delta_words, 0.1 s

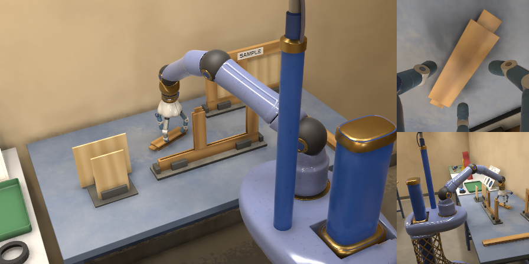R -159 1059 1629, -7 100 6, 72 9 -68, 78, tips 0 -47 146, 41 23 146, -41 23 146. Base. Camera 1106, -3 55 84, 100 5 0

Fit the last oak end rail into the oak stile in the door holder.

R down 15 near 1 tipnear 3 tipright 3 close 1t500501500i499500500m500500500
